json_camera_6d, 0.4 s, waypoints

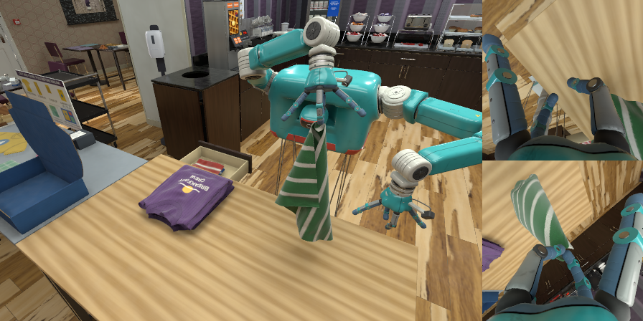R 205 -102 652, 2 100 8, -38 8 -92, 0, tips 0 -4 121, 96 0 108, 0 9 122, -95 0 110. L 456 191 794, 2 83 56, -30 54 -79, 24, tips 0 19 123, 95 0 110, 0 -19 123, -96 0 108. Base. Camera 1590, -2 -83 -55
{"right": {"position": [0.205, -0.102, 0.652], "rotation": [0.923, 0.012, -0.384, -0.383, 0.082, -0.920], "gripper": 0.000, "thumb": [0.000, -0.004, 0.121], "index": [0.096, 0.000, 0.108], "middle": [0.000, 0.009, 0.122], "ring": [-0.095, 0.000, 0.110]}, "left": {"position": [0.456, 0.191, 0.794], "rotation": [0.953, 0.149, -0.265, -0.303, 0.536, -0.788], "gripper": 0.024, "thumb": [0.000, 0.019, 0.123], "index": [0.095, 0.000, 0.110], "middle": [0.000, -0.019, 0.123], "ring": [-0.096, 0.000, 0.108]}, "base": [0.000, 0.000, 0.000]}

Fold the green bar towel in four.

{"right": {"position": [0.198, -0.089, 0.676], "rotation": [0.926, 0.020, -0.378, -0.378, 0.076, -0.923], "gripper": 0.000, "thumb": [0.000, 0.001, 0.119], "index": [0.096, 0.000, 0.109], "middle": [0.000, -0.001, 0.117], "ring": [-0.097, 0.000, 0.109]}, "left": {"position": [0.456, 0.191, 0.794], "rotation": [0.953, 0.149, -0.265, -0.303, 0.536, -0.788], "gripper": 0.025, "thumb": [0.000, 0.019, 0.123], "index": [0.097, 0.000, 0.108], "middle": [0.000, -0.019, 0.123], "ring": [-0.096, 0.000, 0.108]}, "base": [0.000, 0.000, 0.000]}
